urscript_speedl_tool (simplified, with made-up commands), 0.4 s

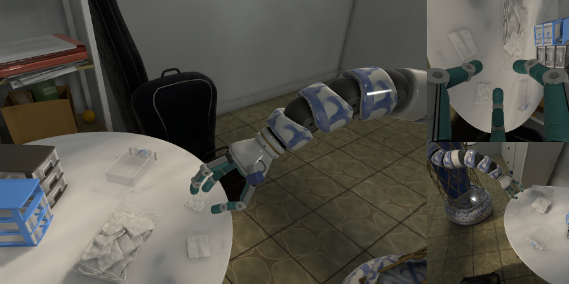R -10 427 472, -74 66 -14, -57 -49 66, 49, tips 0 -33 146, 28 16 147, -28 16 147. Camera 529, 0 54 84, 100 0 0

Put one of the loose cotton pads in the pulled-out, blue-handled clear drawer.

speedl(in_tool([0.005, -0.080, 0.093, -0.04, 0.07, 0.22]), a=5)
rq_move(165)
set_thumb([0.000, 0.000, 0.000])
set_index([0.000, 0.000, 0.000])
set_middle([0.000, 0.000, 0.000])
